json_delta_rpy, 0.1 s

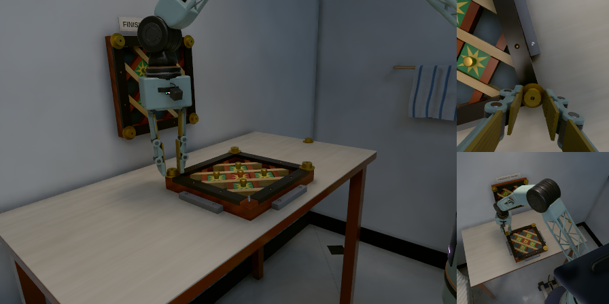R 770 354 71, 0 0 -100, 42 91 0, 36. Base. Camera 92 876 359, 64 -71 -29, -75 -66 -3

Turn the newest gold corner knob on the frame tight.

{"arm": {"rotation": {"roll": 0.0, "pitch": 0.0, "yaw": 9.0}}}
